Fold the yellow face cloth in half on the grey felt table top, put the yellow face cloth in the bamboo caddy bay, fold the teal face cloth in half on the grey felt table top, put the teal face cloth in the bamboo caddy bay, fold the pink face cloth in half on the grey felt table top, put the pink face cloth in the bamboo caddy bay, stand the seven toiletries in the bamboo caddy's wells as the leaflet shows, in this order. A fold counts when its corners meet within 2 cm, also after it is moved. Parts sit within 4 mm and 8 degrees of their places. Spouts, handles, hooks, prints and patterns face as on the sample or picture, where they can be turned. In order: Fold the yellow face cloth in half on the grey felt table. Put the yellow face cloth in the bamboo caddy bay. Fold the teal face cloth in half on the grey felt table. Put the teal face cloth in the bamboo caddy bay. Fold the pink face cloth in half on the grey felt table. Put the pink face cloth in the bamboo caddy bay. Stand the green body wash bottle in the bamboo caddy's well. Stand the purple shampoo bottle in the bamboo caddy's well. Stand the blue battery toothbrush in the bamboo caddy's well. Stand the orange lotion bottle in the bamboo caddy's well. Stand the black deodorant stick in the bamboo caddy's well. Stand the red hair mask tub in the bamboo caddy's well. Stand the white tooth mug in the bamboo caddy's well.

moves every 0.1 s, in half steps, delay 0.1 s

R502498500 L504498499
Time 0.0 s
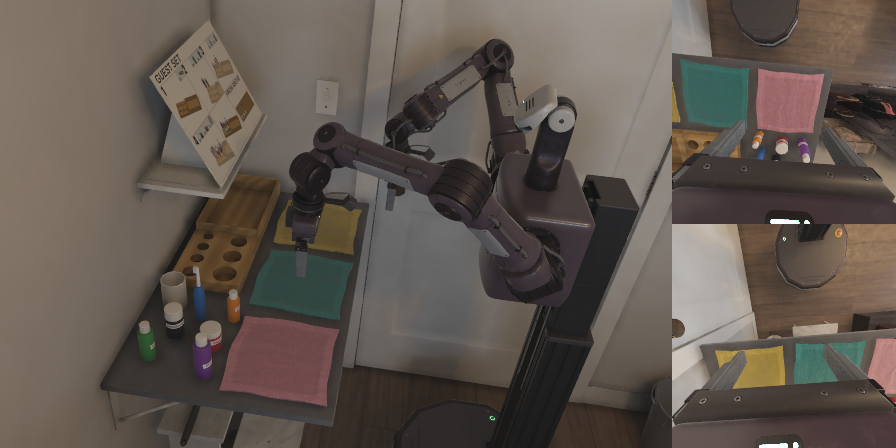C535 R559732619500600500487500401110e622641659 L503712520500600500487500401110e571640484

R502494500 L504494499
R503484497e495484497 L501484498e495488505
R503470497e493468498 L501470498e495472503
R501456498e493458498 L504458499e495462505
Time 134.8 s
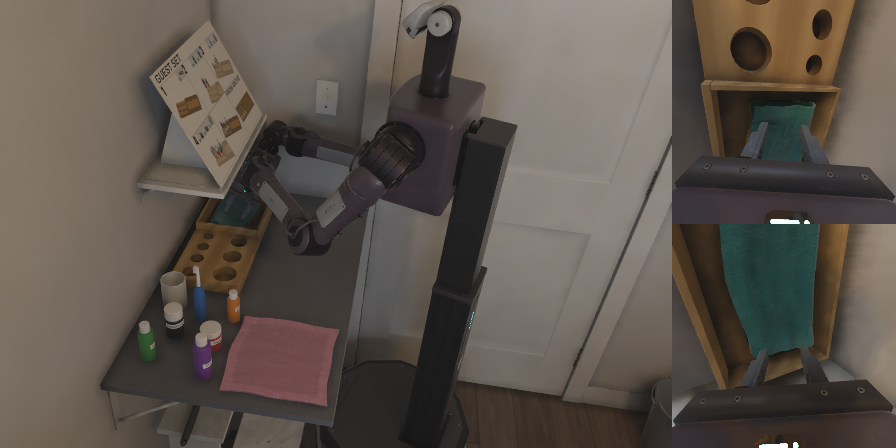C535 R452772697461591516409460508045e561731664 L445772647461591512409460510045e505728562

R502504499498498501500 L501502494498500501500
R502506499497498502500 L500506493498500501500
R501508497 L499508491
R502510499497500499500 L499510491497500499500
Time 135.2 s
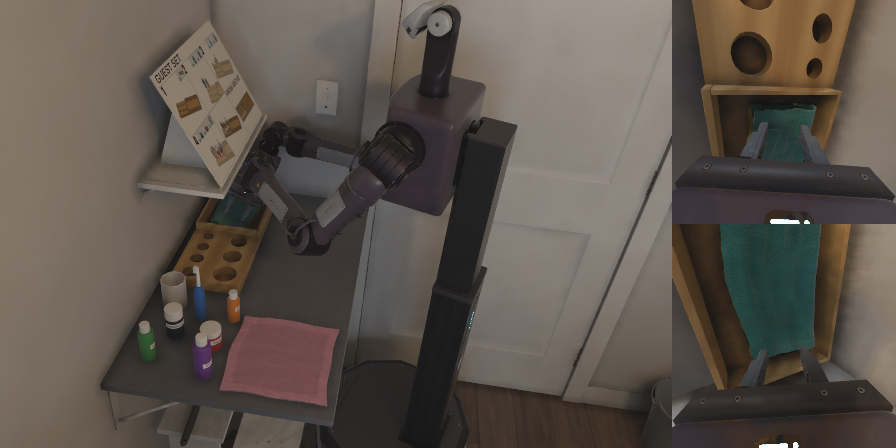C535 R452774697460591515409459508045e560732663 L445774646460591511409459510045e505727561

R502510499 L500510493
R501510502 L501510497
R501512502 L501512497
R503514501 L502514496
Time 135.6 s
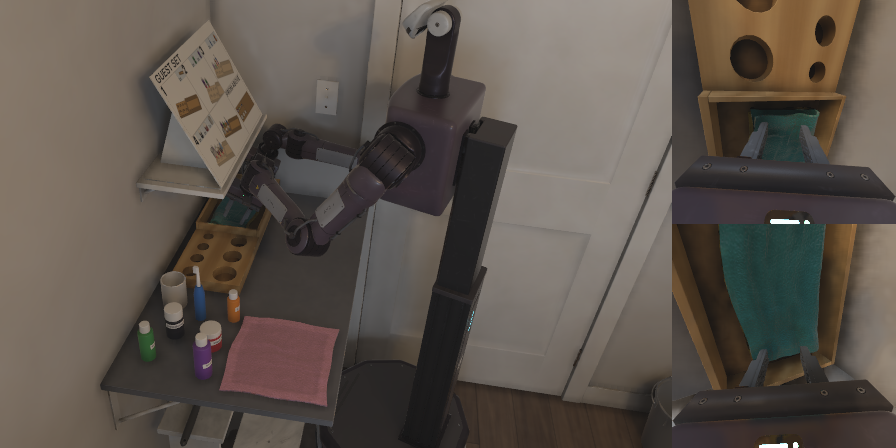C535 R451777697461591514409460508045e560731663 L444777645461591510409460511045e504727561

R502510499 L502512496
R503506501 L502508496
R504502502e498498508 L503502493
R506500506e501498509 L504500488
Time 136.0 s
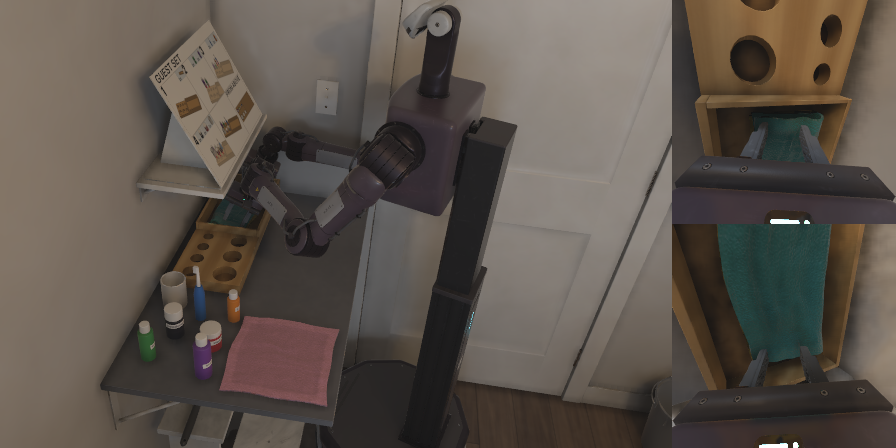C535 R452779697461591514409460508045e560732663 L445779644461591510409460511045e504727559

R507498507 L503498486
R508496505 L504496488
R507494500 L505492492
R503488498 L504488495
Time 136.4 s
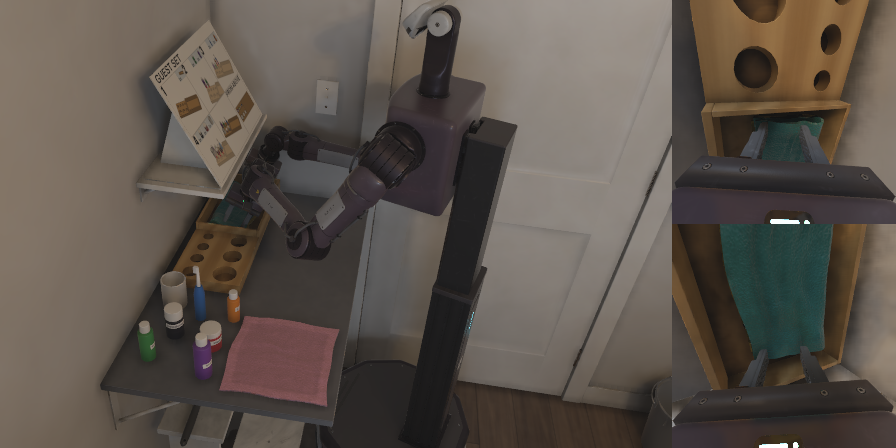C535 R453778699461591514409460508045e561732664 L445778642461591510409460511045e505728558

R503484498 L503486498
R503482498 L504484500
R505486497 L504484500
R505486497 L504484500
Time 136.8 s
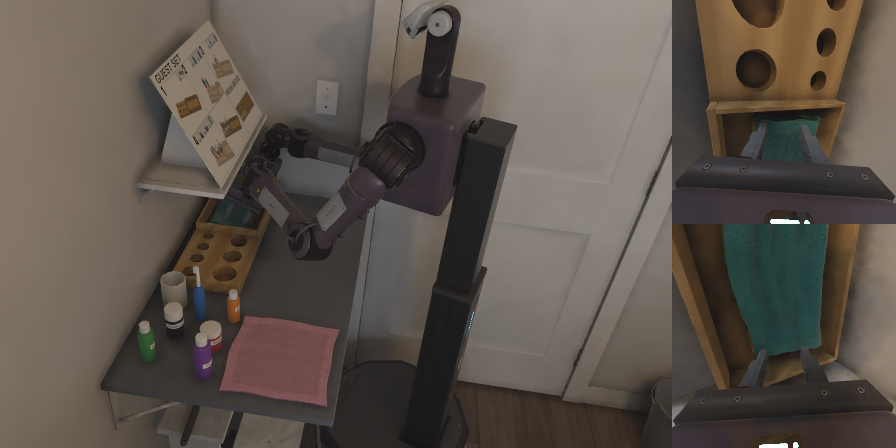C535 R453775698461591514409460508045e561732663 L446775642461591510409460511045e506729558

R505486497 L504486500
R505486497 L506486501
R506486494 L507486500
R506486494 L507486500
